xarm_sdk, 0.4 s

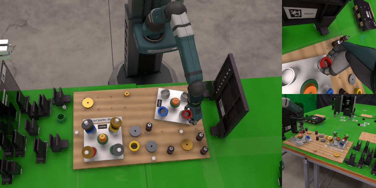R 608 44 86, -37 -19 -91, 87 28 -41, 39, tips 15 19 124, 21 72 125, 4 73 126. Base. Camera 1157 -405 1448, -46 15 -88, 22 97 6
arm.set_servo_cartesian([607.8, 44.1, 86.0, -155.6, 3.5, 109.2])
arm.set_gripper_position(344)
arm.move_thumb(15.3, 18.6, 124.3)
arm.move_index(20.9, 72.1, 125.1)
arm.move_middle(3.6, 72.8, 126.0)
base.move(0.0, 0.0, 0.0)

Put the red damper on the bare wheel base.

arm.set_servo_cartesian([606.5, 43.5, 79.3, -155.5, 3.8, 110.5])
arm.set_gripper_position(215)
arm.move_thumb(15.4, 28.9, 122.5)
arm.move_index(20.7, 66.0, 124.1)
arm.move_middle(3.8, 68.2, 124.9)
